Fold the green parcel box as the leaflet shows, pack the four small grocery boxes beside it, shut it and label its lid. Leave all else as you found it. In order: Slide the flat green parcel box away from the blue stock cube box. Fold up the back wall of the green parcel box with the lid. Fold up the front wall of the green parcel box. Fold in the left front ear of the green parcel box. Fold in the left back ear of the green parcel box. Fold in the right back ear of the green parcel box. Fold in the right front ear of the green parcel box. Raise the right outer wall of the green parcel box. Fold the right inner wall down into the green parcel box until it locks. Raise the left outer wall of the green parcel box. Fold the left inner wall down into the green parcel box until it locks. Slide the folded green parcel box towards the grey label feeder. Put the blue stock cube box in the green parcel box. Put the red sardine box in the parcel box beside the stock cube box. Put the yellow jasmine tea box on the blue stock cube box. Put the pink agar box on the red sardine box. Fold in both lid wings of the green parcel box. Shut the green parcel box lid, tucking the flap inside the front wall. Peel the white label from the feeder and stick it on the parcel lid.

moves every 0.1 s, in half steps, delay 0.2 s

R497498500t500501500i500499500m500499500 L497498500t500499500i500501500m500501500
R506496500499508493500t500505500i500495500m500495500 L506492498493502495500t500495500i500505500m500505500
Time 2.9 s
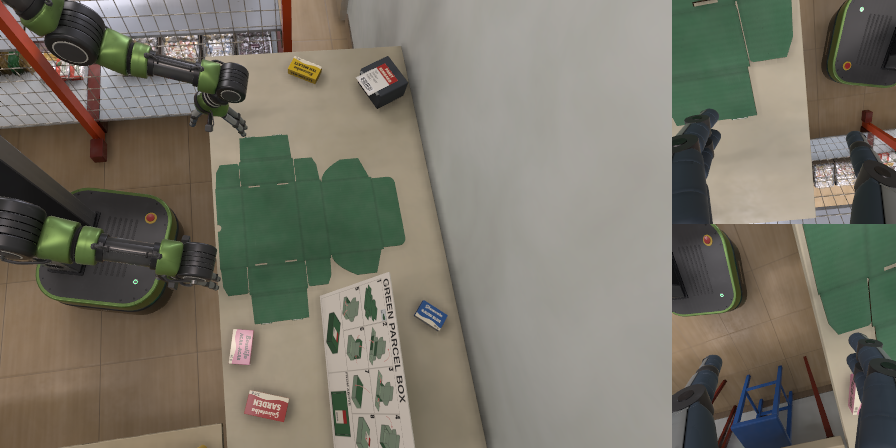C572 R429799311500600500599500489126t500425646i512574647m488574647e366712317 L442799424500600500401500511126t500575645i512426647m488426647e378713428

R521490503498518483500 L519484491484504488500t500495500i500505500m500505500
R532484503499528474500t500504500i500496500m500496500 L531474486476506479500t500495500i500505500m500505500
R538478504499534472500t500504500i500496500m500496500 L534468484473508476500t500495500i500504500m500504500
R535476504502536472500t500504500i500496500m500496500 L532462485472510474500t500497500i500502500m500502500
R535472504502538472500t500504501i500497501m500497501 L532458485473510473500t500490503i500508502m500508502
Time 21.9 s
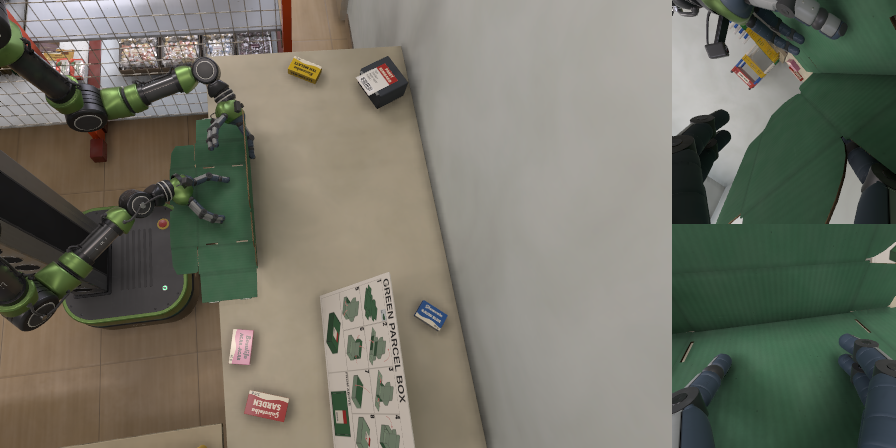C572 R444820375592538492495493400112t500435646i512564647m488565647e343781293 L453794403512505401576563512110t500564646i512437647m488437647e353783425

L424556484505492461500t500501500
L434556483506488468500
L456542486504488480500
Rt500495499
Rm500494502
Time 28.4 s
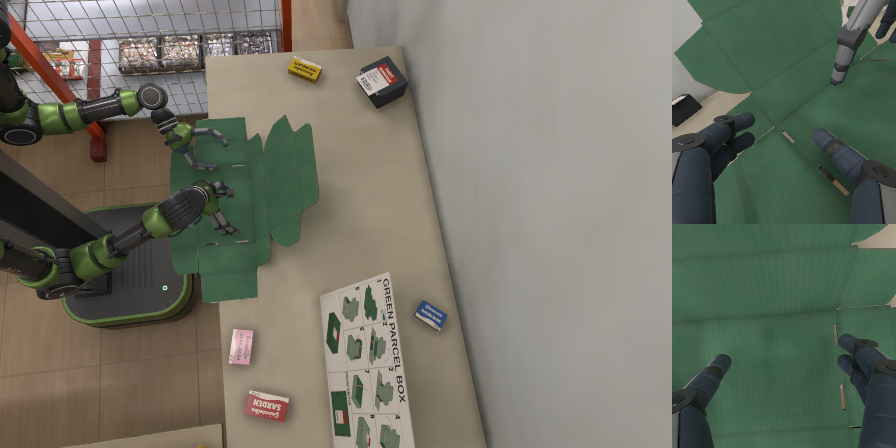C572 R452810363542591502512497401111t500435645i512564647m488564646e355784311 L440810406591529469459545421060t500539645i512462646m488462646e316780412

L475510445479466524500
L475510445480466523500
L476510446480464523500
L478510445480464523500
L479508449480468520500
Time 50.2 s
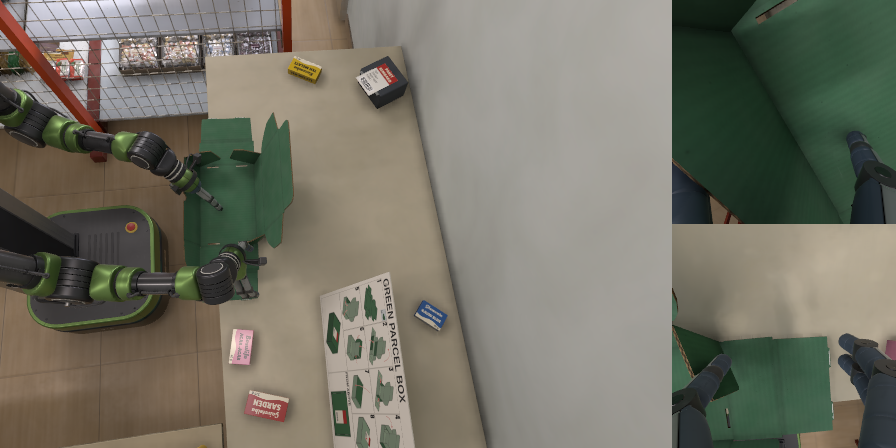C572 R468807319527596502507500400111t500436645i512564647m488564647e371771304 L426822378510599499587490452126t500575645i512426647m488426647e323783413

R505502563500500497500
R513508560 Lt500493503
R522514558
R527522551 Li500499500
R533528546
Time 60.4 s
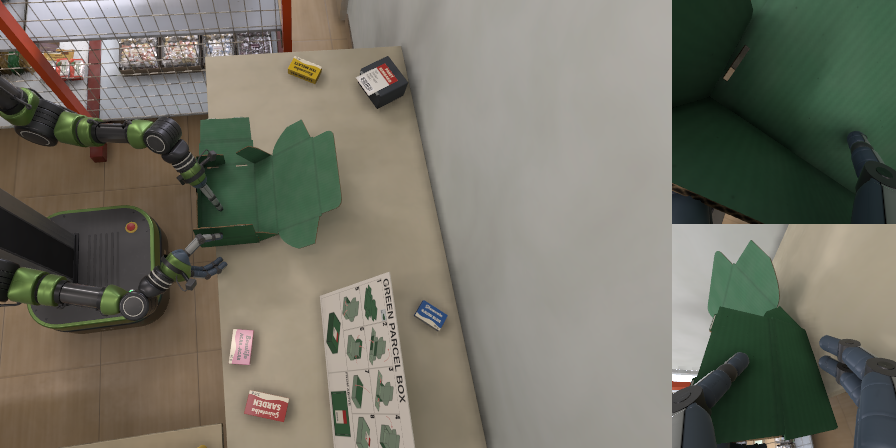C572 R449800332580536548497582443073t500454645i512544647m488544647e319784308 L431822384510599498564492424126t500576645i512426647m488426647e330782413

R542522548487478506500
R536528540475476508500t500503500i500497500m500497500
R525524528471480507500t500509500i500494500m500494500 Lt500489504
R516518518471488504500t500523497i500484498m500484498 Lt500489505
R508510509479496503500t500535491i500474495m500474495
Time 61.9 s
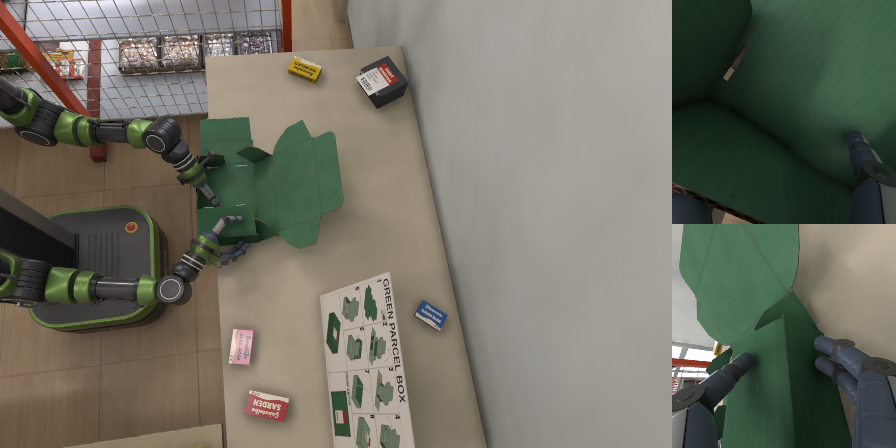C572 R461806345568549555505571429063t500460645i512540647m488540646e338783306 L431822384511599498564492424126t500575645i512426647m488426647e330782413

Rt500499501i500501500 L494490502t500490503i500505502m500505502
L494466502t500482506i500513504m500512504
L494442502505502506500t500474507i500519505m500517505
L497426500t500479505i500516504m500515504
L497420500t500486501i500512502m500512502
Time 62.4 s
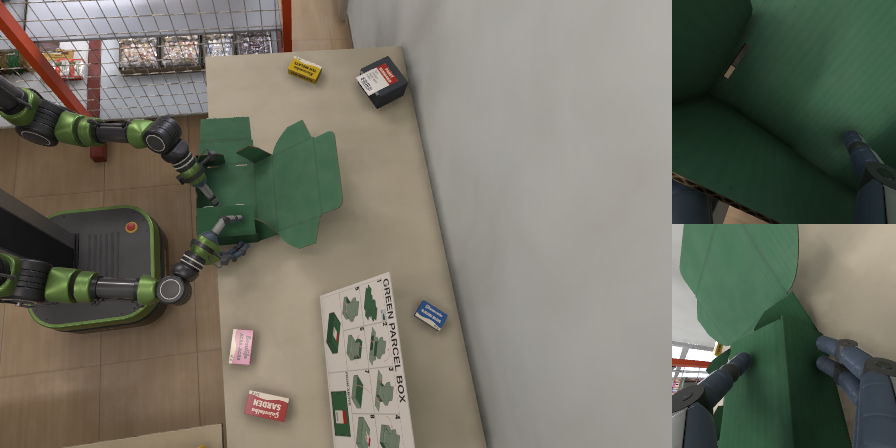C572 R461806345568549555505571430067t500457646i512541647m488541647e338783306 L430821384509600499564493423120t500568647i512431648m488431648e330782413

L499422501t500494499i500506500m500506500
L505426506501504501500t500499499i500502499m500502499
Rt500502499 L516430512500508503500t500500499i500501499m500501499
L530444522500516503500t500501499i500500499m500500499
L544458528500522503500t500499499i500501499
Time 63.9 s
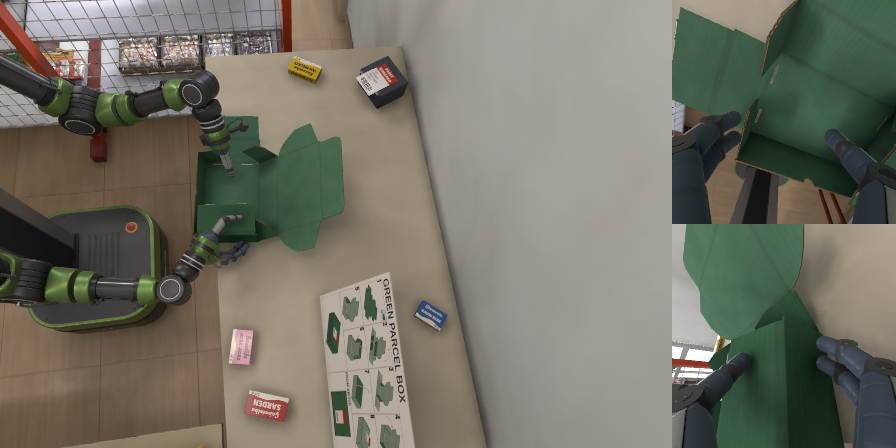C572 R461806345568549555505571430067t500457646i512541647m488541647e338783306 L451793397504600500532499405085t500551646i512449647m488448647e362769416

L546492531501522501500t500496500i500505500m500505500
Rt500503499 L538502525501518501500t500494500i500505500m500505500
L527514519501512501500t500496500i500505500m500505500
L520522514500510500500t500494500i500505500m500505500
L515530511500506500500i500505500m500505500
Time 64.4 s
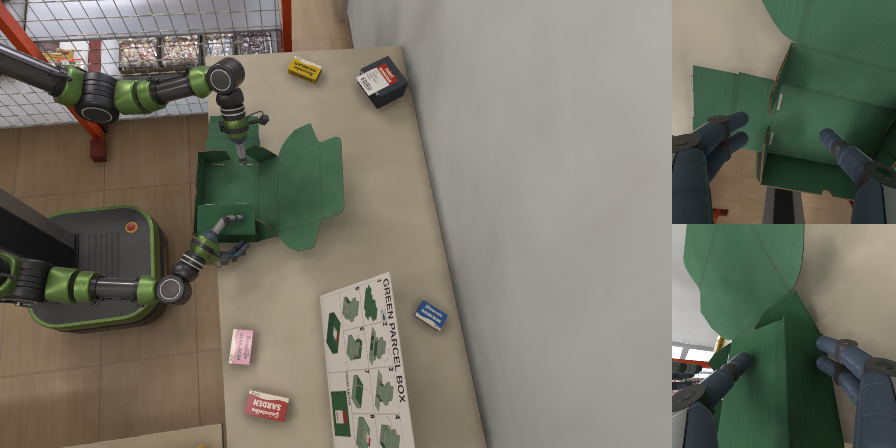C572 R461806345568549555505571430067t500458646i512541647m488541647e338783306 L462791405502600500515500401072t500545646i512456647m488456647e374759419

L511534509t500495500i500505500m500505500
L508536506t500495500i500505500m500505500
L507536505t500495500i500505500m500507500
L505536503t500495500i500505500m500505500
L505536503t500494500i500505500m500505500
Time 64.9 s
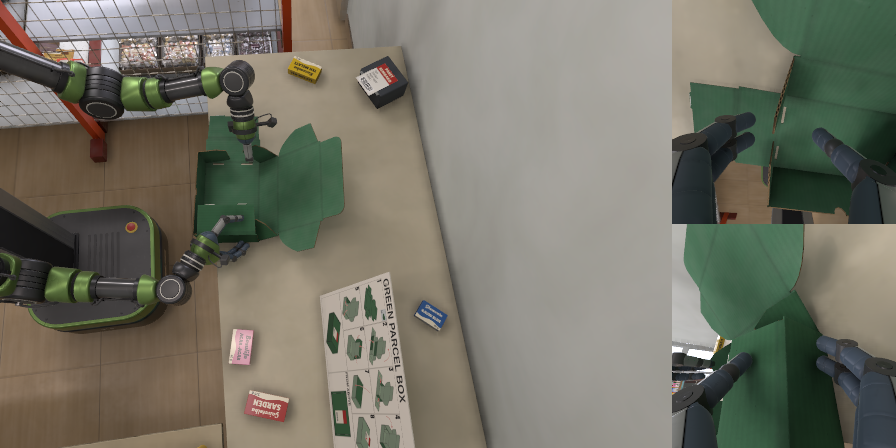C572 R461806345568549555505571430066t500458645i512541647m488541647e338783306 L466798407502600500510500401057t500538646i512463647m488463647e377756420

Rt500503500 L503526503i500505500m500505500
Lt500494498i500504499m500505499
Lt500498500i500502500m500502500
Lt500497500i500502500m500502500
Lt500496500i500504500m500504500
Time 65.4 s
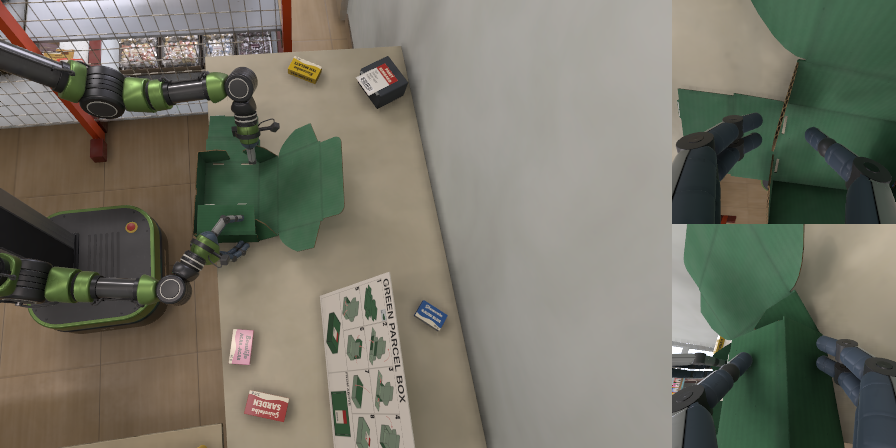C572 R461806345568549555505571430066t500458645i512541647m488541647e338783306 L467804408502600500510500401042t500530646i512470647m488471646e378756420

Lt500495500i500505500m500505500
Lt500495500i500505500m500505500
Lt500495500i500505500m500504500
Lt500495500i500505500m500504500
Rt500502501 Lt500495500i500505500m500504500
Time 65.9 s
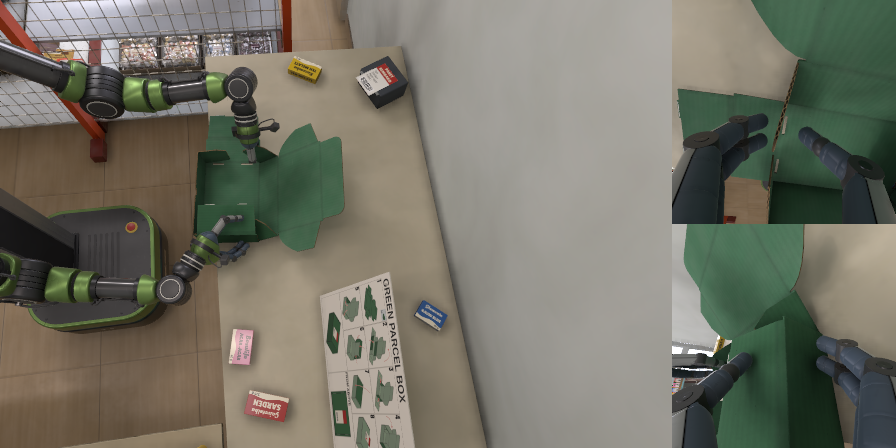C572 R461806345568549555505571430066t500458645i512541647m488541647e338783306 L467804408502600500511500401030t500523645i512476646m488476646e378756420

Lt500495500i500505500m500504500
Lt500495500i500505500m500504500
Lt500495500i500505500m500504500
Lt500495500i500505500m500504500
Rt500503499 Lt500495500i500505500m500504500
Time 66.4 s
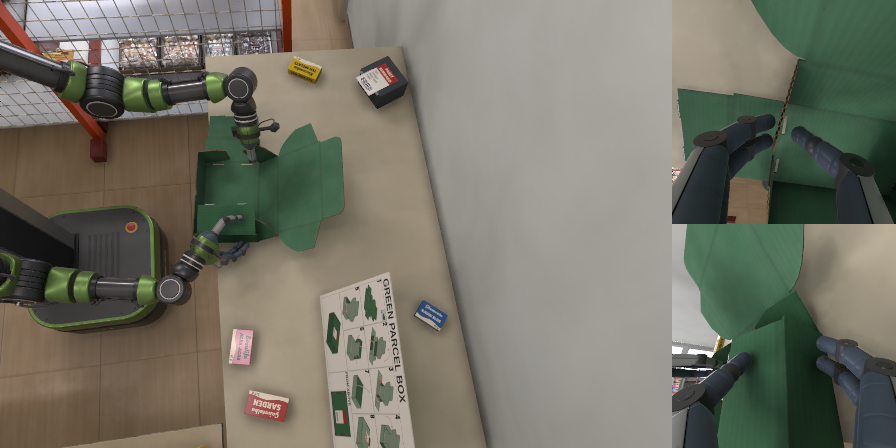C572 R461806345568549555505571430067t500458646i512541647m488541647e338783306 L467804408502600500511500401016t500516645i512483646m488482646e378756420

Lt500495500i500505500m500505500
Lt500495500i500505500m500505500
Lt500495500i500505500m500505500
Li500505500m500505500
Rt500502500 Lt500499500i500501500m500501500
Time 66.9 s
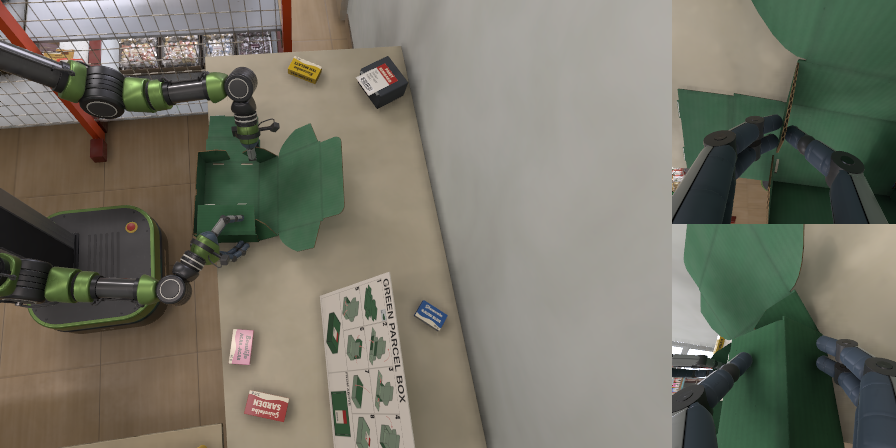C572 R461806345568549555505571430066t500458645i512541647m488541647e338783306 L467804408502600500511500401002t500508646i512490647m488488647e378756420

Lt500493496i500505497m500505497
Lt500485492i500511495m500511495
Lt500479488i500516492m500516492
hold
L489500499501500489500t500481489m500516493
L480500499502500475500
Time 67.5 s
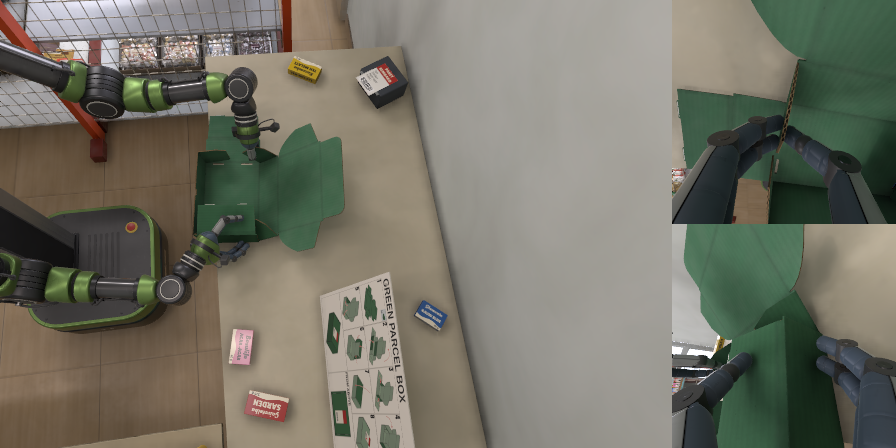C572 R461806345568549555505571430066t500458645i512541647m488541647e338783306 L467805408502600500510500401000t500506645i512493646m488490646e378756420

L470504497504500465500
L466504498504500459500
L465506496505500458500
L468508497504500456500
L468510497504500456500
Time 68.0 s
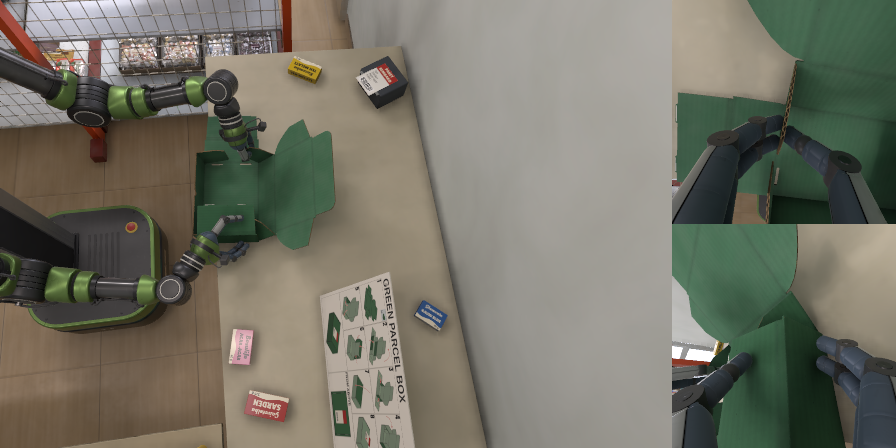C572 R461806345568549555505571430066t500458645i512541647m488541647e338783306 L463805407522598502510500401000t500506645i512492646m488490646e366766419

L468514497503500458500
L468516497504500459500
L470520497505500458500
L472522495505500458500
L473524497504500456500
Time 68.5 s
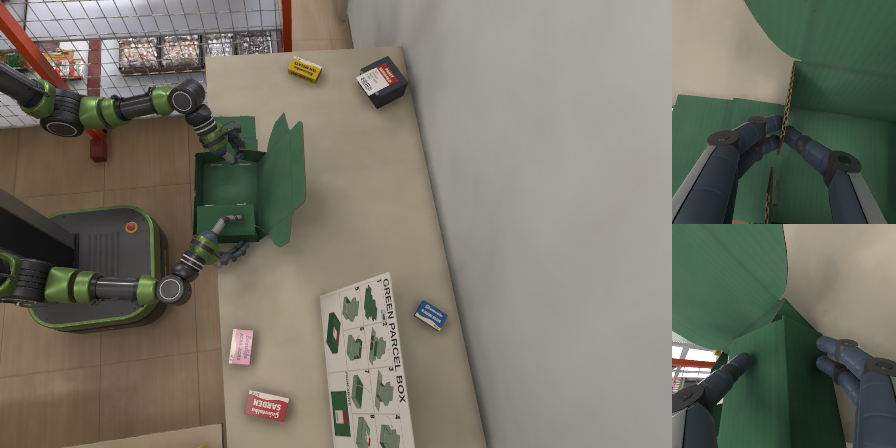C572 R461806345568549555505571430066t500458645i512541647m488541647e338783306 L457808407551586505510500401000t500506645i512492646m488490646e345778418

L473526497504500456500
L475528498504500459500t500482490i500517492m500514494
L480522499503500470500
L487512501501500483500
L494504500
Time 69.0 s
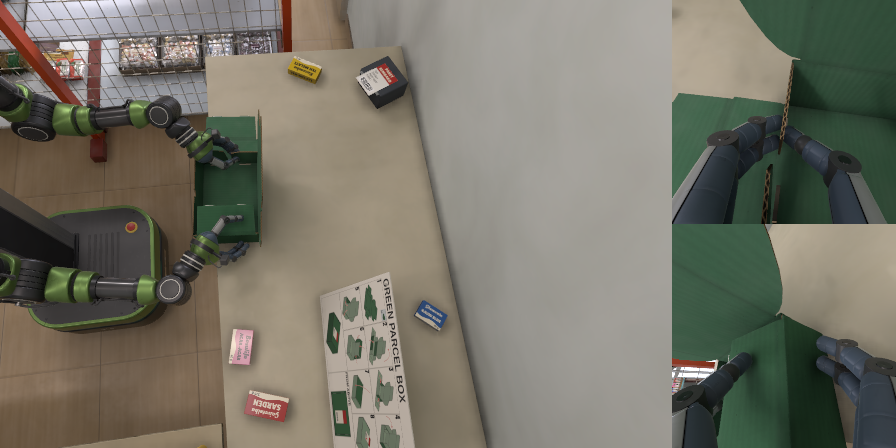C572 R461806345568549555505571430066t500458645i512541647m488541647e338783306 L453813406574566508511500401000t500506645i512492646m488491646e325783417

hold
hold
R508504506486496499500i500499500m500499500
R516508512473494497500t500504500i500496500m500496500
R518510514465494496500t500507500i500495500m500495500
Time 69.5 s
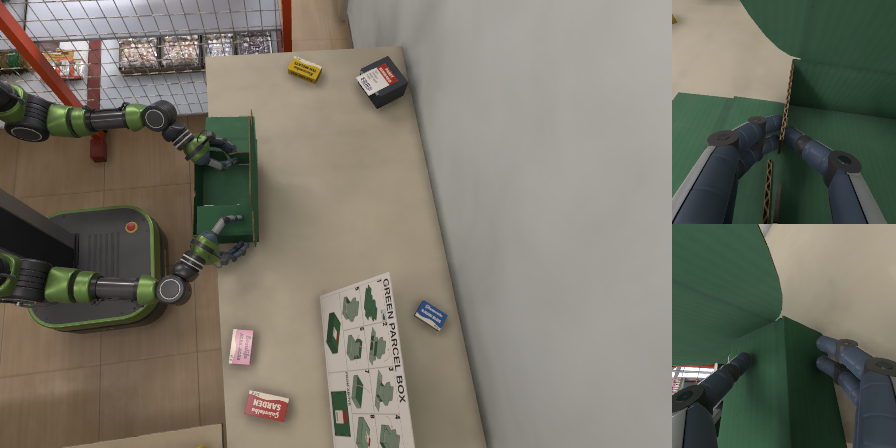C572 R461806345568549555505571430066t500458645i512541647m488541647e338783306 L452814406578563508511500401000t500506645i512492646m488491646e320783417

R511512512466498495500t500506500
R504512507469500495500t500507500i500496500m500496500
R501512504472502495500t500506499i500495499m500495499
R501512501475502496500t500506499
R503512500476502494500i500496500m500496500
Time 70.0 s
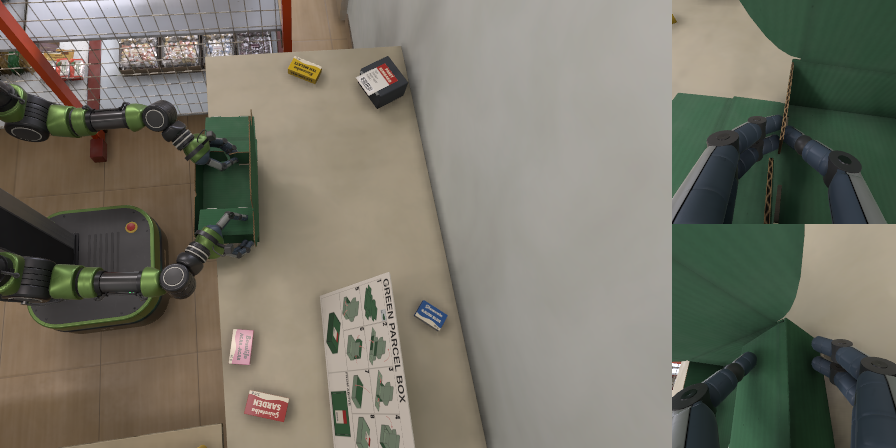C572 R463808347568558544509553416055t500464645i512536647m488536647e341782307 L452814406578563508511500401000t500506645i512492646m488491646e320783417

R503512500476502494500
R503512500476502494500t500505500i500497500m500497500
R501510499476502494500
R502510496475502496500
R502510496475502496500t500506500i500497500m500496500 Li500518491
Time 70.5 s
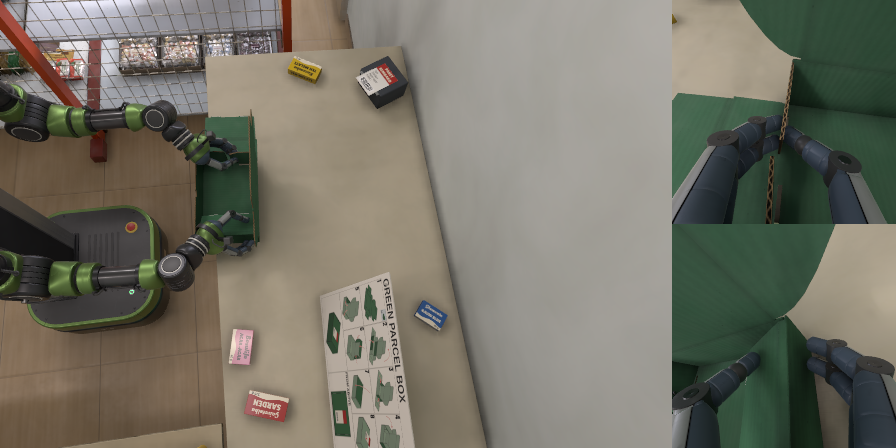C572 R464810347571562533510537408046t500468644i512531646m488531646e340783308 L452814406578563508511500401000t500506645i512492646m488491646e320783417

R502510496473502494500i500496500
R503510495471502494500t500507499i500495499m500495499
R506510495469500495500t500508498i500494499m500495499
R506510495466500498500t500508498i500494499m500494499
R507508493468500497500t500508499i500495500m500495500
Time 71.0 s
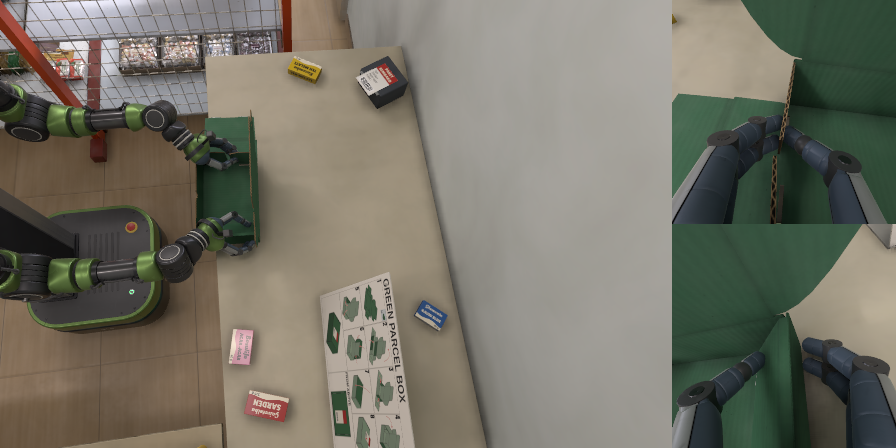C572 R465812346574564520510518402035t500473644i512526645m488526646e340783309 L452814406577563508511500401000t500506645i512492646m488491646e320783417

R505506493476500497500t500508499i500495499m500494499
R505502490t500508499i500494499m500494499
Rt500508498i500493499m500493499
R500500494t500508498i500493499m500493499
Rt500509498i500492499m500493499
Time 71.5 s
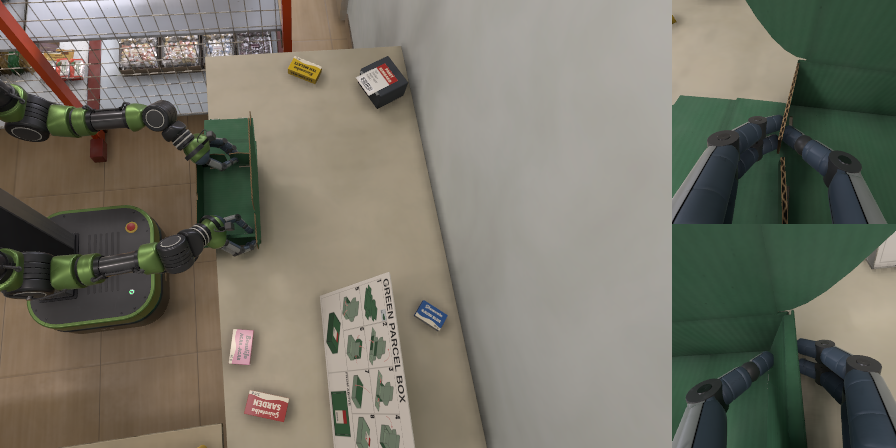C572 R466814344575565508511500401019t500482643i512519645m488518645e341782309 L452814406577563508510500401000t500506645i512493646m488490646e320783417

Rt500510497i500492498m500492498
Rt500512496i500491497m500491497
R499500499501500501500t500513495i500490497m500490497
R499496499513500502500t500514495i500489497
R499494496527500503500t500515494i500488496m500489496
R499492493537500502500i500488496m500488496
R499490493541500504500t500517493i500488495m500487495
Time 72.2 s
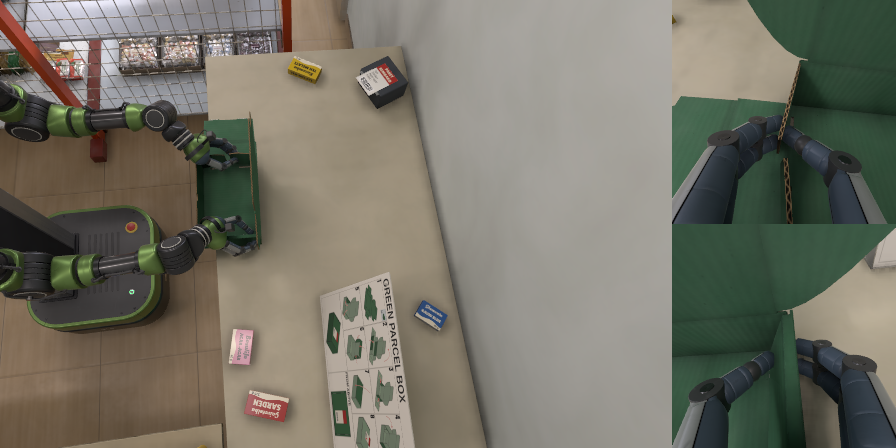C572 R467814344575566509511502401017t500483643i512517645m488517645e341782309 L452814406577563508510500401000t500506645i512493646m488490646e320783417

R499490493541500504500i500488496m500486495
R499490493538500504500t500518492m500485494
R499492493528500502500t500519491m500484494
R499494496514500501500t500520491m500483494
R499498501493500498500t500521490m500482493
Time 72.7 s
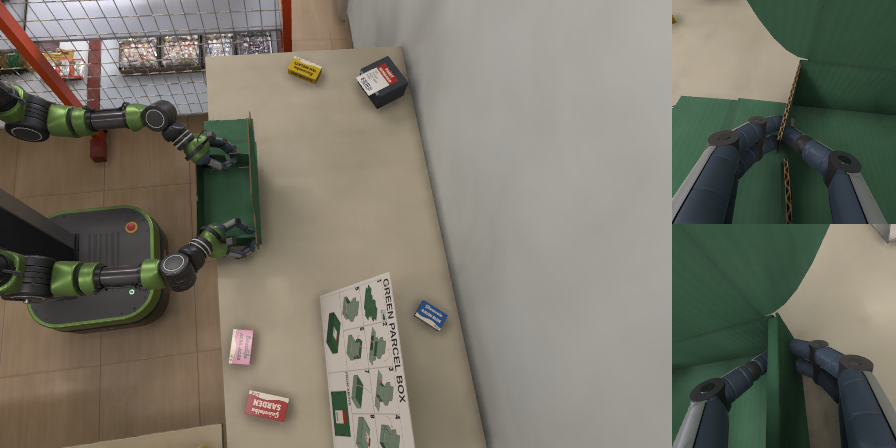C572 R467812343573563527510529405015t500483644i512514645m488518645e341782308 L452814406577563508510500401000t500506645i512493646m488490646e320783417

R498502504476502497500
R498504507466502495500t500522489i500490496m500481493
R497506508462500496500
R497506508461500495500
R497506508462500496500t500517493m500483494
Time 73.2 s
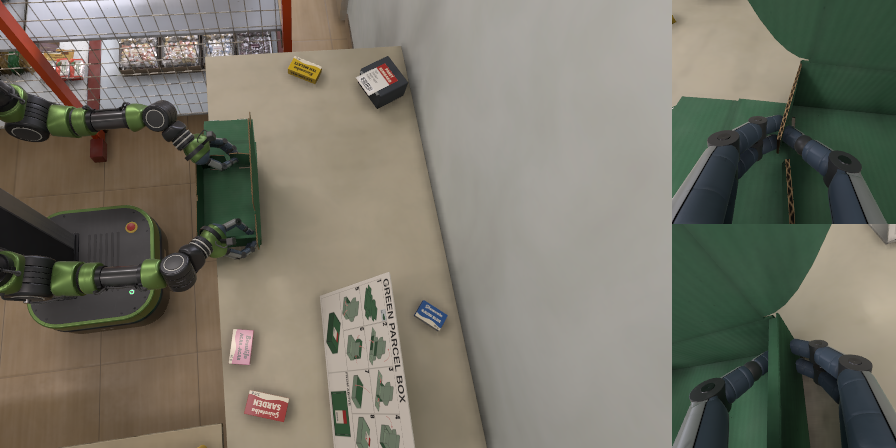C572 R467813343573564523510524403015t500484643i512514645m488518645e341782308 L452814406577563508510500401000t500506645i512493646m488490646e320783417

R497506505473500497500t500519492i500484494m500481493
Ri500483493
R497506500t500518492 Lt500483491i500517491m500516493
Ri500482492
hold
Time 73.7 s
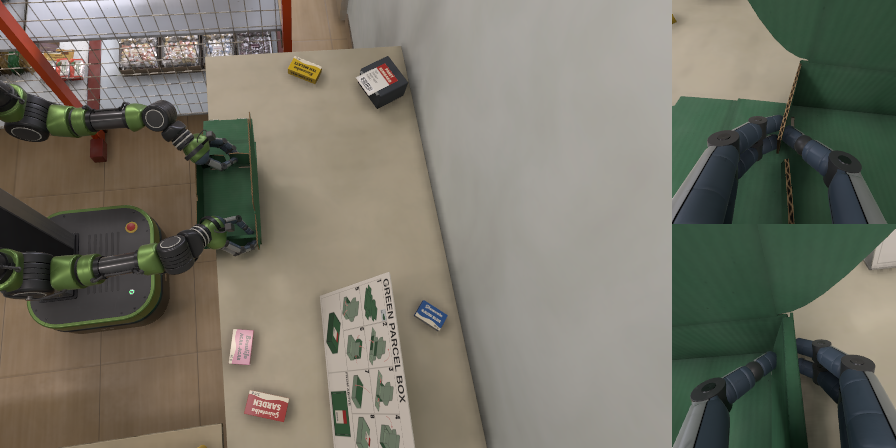C572 R467813344575565508510501400014t500486642i512517646m488517646e341782309 L452814406577563508510500401000t500505645i512493646m488490646e320783417

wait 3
R497502497513498502500
R498498494527498503500
R498496491538498504500
R498494491541498504500
R499494490544500504500
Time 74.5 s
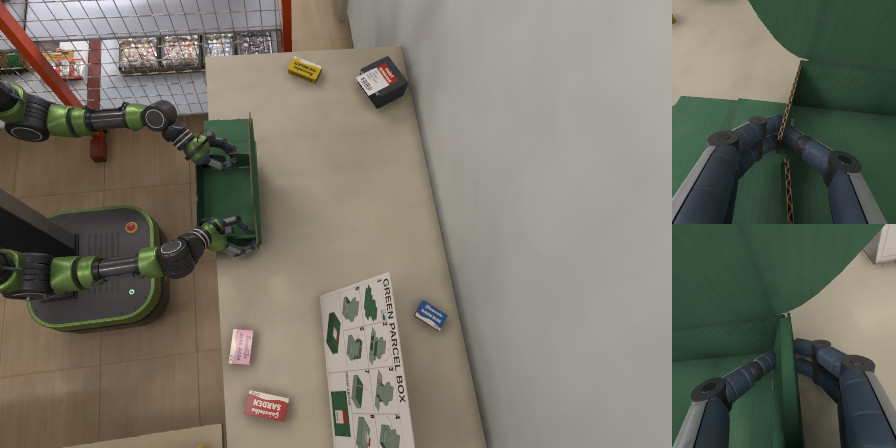C572 R467813344575565514510510401014t500486643i512516645m488517646e341782309 L452814406577563508510500401000t500506645i512493646m488490646e320783417

R499492490544500504500i500486494m500481492
R501492492545500503500
R501490492542500503500i500490496
R499492493531500502500
Rt500520491i500494498m500480492
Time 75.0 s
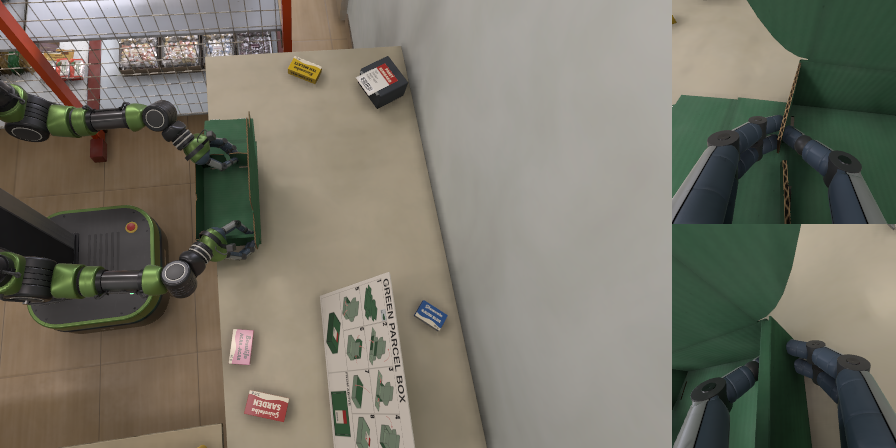C572 R467812342572560534510540409011t500485643i512510643m488517645e342782307 L452814406578563508510500401000t500506645i512493646m488490646e320783417

Ri500496499m500479492
R499498501503502500500
R497500503490502498500
R498502504476502497500t500519490m500478491
R497504505465500496500
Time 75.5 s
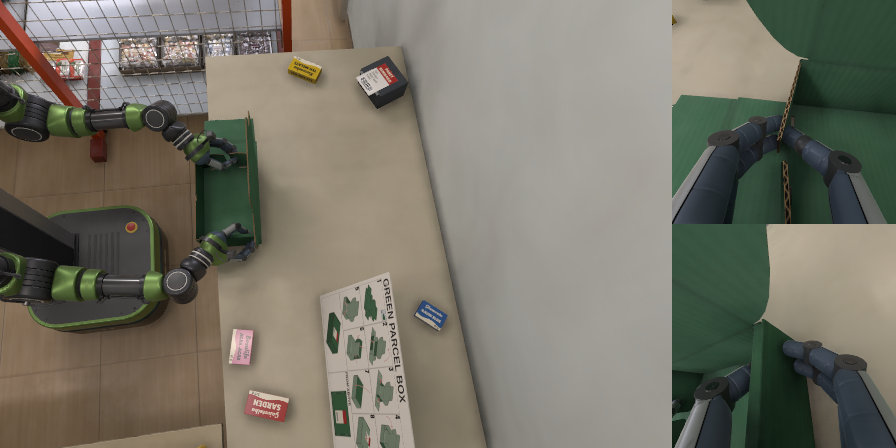C572 R467811342572557539509548413008t500487643i512508643m488517645e342782307 L452814406578563508510500401000t500506645i512493646m488490646e320783417

R498504507460500498500
R498504507459502496500t500519491i500493498m500479491
R498504507458502497500
R497504505458502497500t500517491i500491497
R497506505460500498500t500512495i500494498m500485494
